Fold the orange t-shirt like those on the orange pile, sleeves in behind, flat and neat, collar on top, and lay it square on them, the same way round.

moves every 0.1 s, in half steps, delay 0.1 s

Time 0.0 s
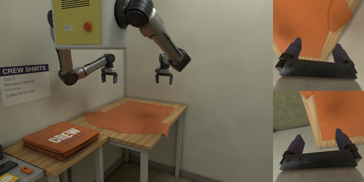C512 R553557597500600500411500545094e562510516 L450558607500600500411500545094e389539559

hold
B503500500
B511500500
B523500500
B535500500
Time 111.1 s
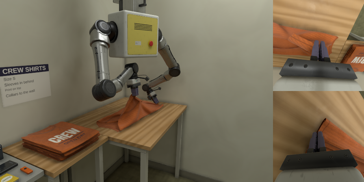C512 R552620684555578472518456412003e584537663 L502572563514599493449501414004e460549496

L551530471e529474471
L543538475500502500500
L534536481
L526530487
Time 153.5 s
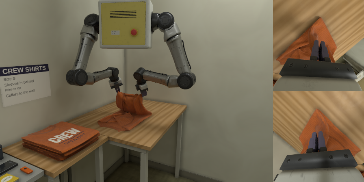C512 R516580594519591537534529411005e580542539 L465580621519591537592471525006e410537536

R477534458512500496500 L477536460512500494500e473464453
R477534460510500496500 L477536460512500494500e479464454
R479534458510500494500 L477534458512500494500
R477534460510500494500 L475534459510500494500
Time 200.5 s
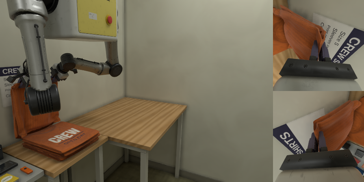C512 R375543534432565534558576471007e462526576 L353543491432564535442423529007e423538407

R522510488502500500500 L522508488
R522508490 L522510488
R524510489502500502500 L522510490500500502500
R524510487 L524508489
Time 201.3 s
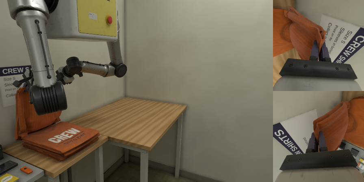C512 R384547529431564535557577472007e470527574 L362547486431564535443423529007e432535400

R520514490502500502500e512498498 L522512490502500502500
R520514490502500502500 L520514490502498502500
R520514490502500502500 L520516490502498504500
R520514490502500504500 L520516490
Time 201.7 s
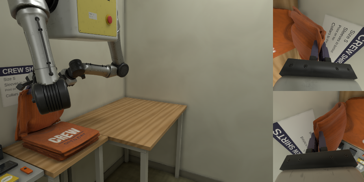C512 R388550527430562536555578472007e473527573 L367549484430562536444422528007e437532396

R520514488 L520514488502500502500
R520514490 L520514490502500502500
R522516490502500502500 L520514490502500504500
R520514492 L518514490
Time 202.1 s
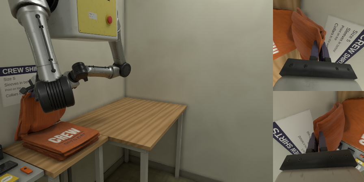C512 R393553525429560536554580473007e477527572 L371553482429560536446420527007e441530392

R512508494 L512508494
hold
hold
hold
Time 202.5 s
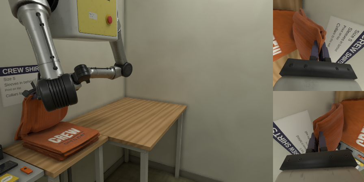C512 R395555524429559537553580473007e479527571 L373554480428559536447419526007e443528390

R500500500500500502500
hold
hold
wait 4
R512506494500498502500 L512506494502500502500
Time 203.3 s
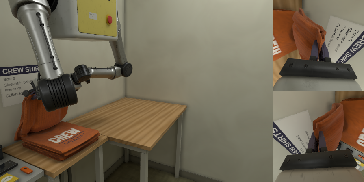C512 R395555524428559537552581473007e479527571 L373554480428559536447419526007e443528390

R524512487502498504500 L524512487502500504500
R532518483502498504500 L532518483502500504500
R530516485502500504500 L530518483502500504500
R526516487502500504500 L526518485502500506500
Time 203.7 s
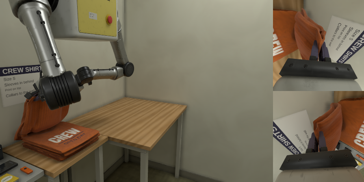C512 R399557522427557537551582474007e483527570 L377557478427558537449418526007e447525388

R528520485502500506500 L528518485502500506500
R528522485502500506500e512500494 L528520485504500504500
R526522485502500504500 L526522485504500504500
R524522487504500504500 L524522485502500504500
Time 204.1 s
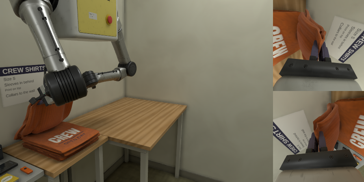C512 R405561519425554538548584475007e486527568 L383561476425554538452416524007e452521385

R526522485504500504500 L526522485502500504500
R526524487502500506500 L526524487502500506500
R524524487502500506500 L524526489504500506500
R524526489504500506500 L522526490504498506500
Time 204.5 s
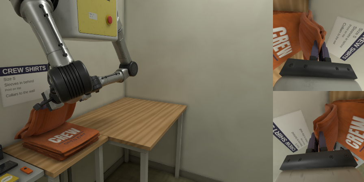C512 R410566516423551539545586477007e489527566 L388565473423551539455414523007e457518384

R522526488504500506500 L522526488504500506500
R522528488502498506500 L522526488502500506500
R522528488502498504500 L522526488502500506500
R522526490504500504500 L522526490504500506500
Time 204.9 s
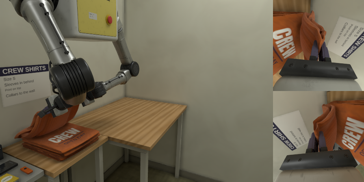C512 R415571514421546539541589479007e491527563 L393571470421547540459412521007e458516383

R522526490504500506500 L522528488504500506500
R520526488502500508500 L520528488504500506500
R522528490504500506500 L522528490504500506500
R522528490504500506500 L520528490504500508500
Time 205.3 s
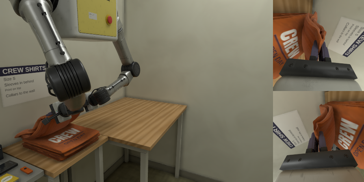C512 R420577512419542540537591481007e493528560 L398577468419542541462409519007e455517381

R520528490504500508500 L520528488504500508500
R518528490504500510500e494508484 L520528490504500508500
R518528490504500508500 L518526492504500508500
R512518494 L510518494
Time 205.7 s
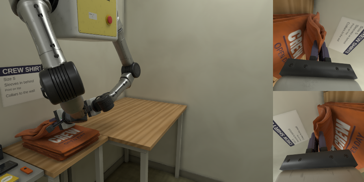C512 R424583509417536541532593483007e493529557 L402583466417536543468407516007e451519380

R506506498502500502500
hold
hold
hold
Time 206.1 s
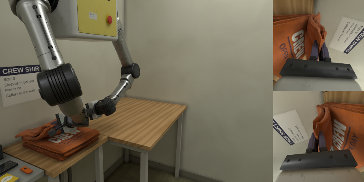C512 R426585509416534542530594485007e493530555 L403585465416534543470406516007e450520380

hold
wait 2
R506508498502500502500 L508508500502498504500
R512516496502502504500 L514516498504498506500
R516520494502502506500 L518520494504498508500
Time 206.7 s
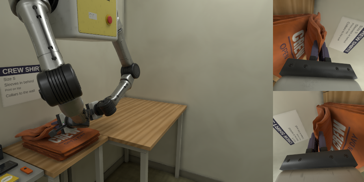C512 R426586508415533542529595485007e493530555 L404586465416533542471405515007e450520381

R516520492504500508500 L516520492504500506500
R516520492504500508500 L516522492504500506500
R516520492504500506500 L514522492504500508500
R516520492504500506500 L516520494504500508500
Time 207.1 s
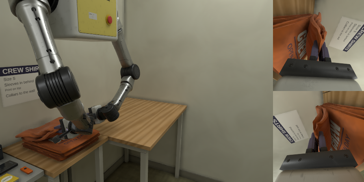C512 R429590507414527544524596487007e493531551 L408590463414527543475404512007e448522383

R516520492504500506500 L516520494502500506500
R516520492504500506500 L516520492502500506500
R514520492502500506500 L516522492504500506500
R514522492502500508500 L514522492504500508500
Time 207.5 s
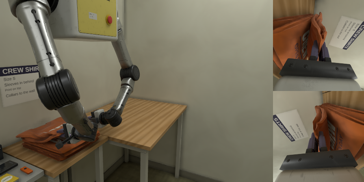C512 R433595505413522544520598490007e492533546 L411595462413522544480402510007e446525386

R516522492504500508500 L514520492504500508500
R516522492504500506500 L516520492504500506500
R516520492504500506500 L516520492504500506500
R516520492504500506500 L516520492504500508500
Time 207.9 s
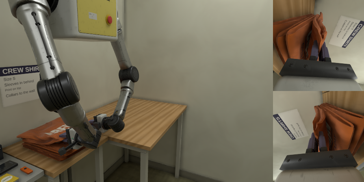C512 R436599504412517545515599492007e491534541 L414599460412517544485401507007e445527389

R516520492504500506500 L516520492
R516520492502500506500 L516520492502500506500
R518520492502500506500 L516520492504498506500
R518520492502500506500 L516520492504498506500
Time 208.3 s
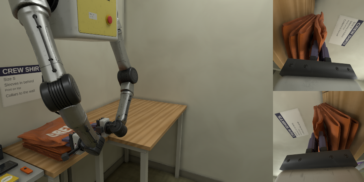C512 R439603502411512545510599494007e489535534 L417603458411511545490401505007e444529395

R516516492502500504500 L516518494502500504500
R510510494 L510510496
L504504498
hold
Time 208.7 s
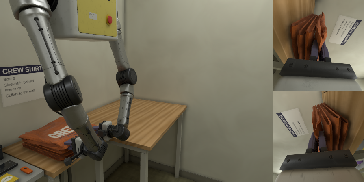C512 R442606501411509545508600496007e488536528 L420606457411509545492400504007e444531401

hold
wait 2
R500500500502500502517 L500500498500500500517
hold
R500500500
